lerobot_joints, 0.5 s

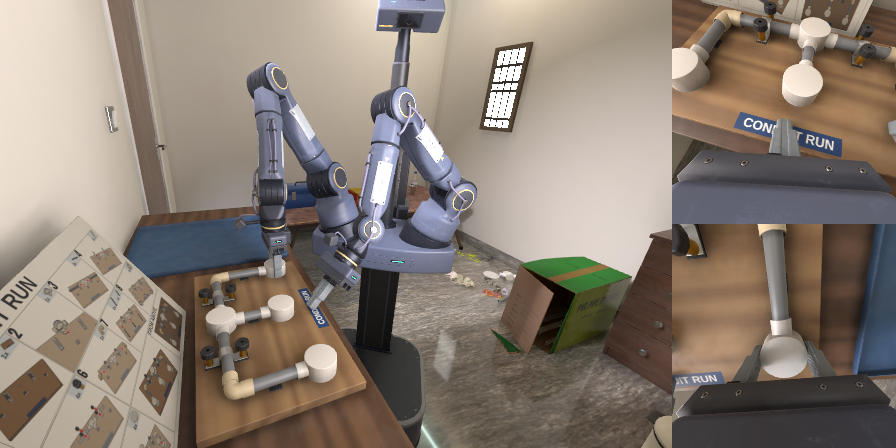R joints 22 20 8 130 -45 32 -103, 320 -285 38, -1 0 -100, -80 -60 0, 59. L joints -62 64 -32 113 -26 -25 33, 449 -131 35, 51 -47 -72, -67 -74 1, 0. Torso joints 532. Base. Camera 1032 40 478, -91 -19 -36, -22 97 4
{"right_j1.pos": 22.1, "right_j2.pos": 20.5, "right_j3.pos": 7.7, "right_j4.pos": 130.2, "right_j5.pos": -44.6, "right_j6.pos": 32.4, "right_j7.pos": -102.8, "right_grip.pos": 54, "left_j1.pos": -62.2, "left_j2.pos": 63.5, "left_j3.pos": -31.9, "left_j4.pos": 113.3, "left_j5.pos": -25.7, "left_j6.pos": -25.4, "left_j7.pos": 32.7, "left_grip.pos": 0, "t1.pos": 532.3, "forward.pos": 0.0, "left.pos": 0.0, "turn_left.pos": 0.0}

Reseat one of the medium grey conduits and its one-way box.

{"right_j1.pos": 23.4, "right_j2.pos": 20.5, "right_j3.pos": 8.2, "right_j4.pos": 128.5, "right_j5.pos": -43.3, "right_j6.pos": 33.5, "right_j7.pos": -105.3, "right_grip.pos": 45, "left_j1.pos": -61.1, "left_j2.pos": 64.6, "left_j3.pos": -30.8, "left_j4.pos": 113.0, "left_j5.pos": -26.8, "left_j6.pos": -22.9, "left_j7.pos": 33.2, "left_grip.pos": 0, "t1.pos": 531.1, "forward.pos": 0.1, "left.pos": -0.1, "turn_left.pos": 0.0}
